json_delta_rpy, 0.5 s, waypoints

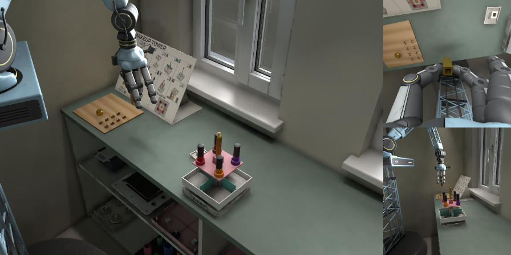R 490 201 251, 0 -3 -100, 16 -99 3, 16, tips 0 -20 176, 30 98 175, 0 19 178, -30 99 175. Base. Camera 165 -1034 1009, 33 73 -59, 91 -41 0

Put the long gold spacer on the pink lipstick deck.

{"arm": {"position": {"x": 73.2, "y": -172.5, "z": 55.3}, "rotation": {"roll": -0.4, "pitch": -0.1, "yaw": -35.5}, "grip": 0.01, "thumb": {"thumb_x": 0.0, "thumb_y": 10.4, "thumb_z": -4.0}, "index": {"index_x": 0.0, "index_y": -0.1, "index_z": 0.1}, "middle": {"middle_x": 0.0, "middle_y": -18.3, "middle_z": -7.3}, "ring": {"ring_x": 0.0, "ring_y": 0.6, "ring_z": -0.5}}}
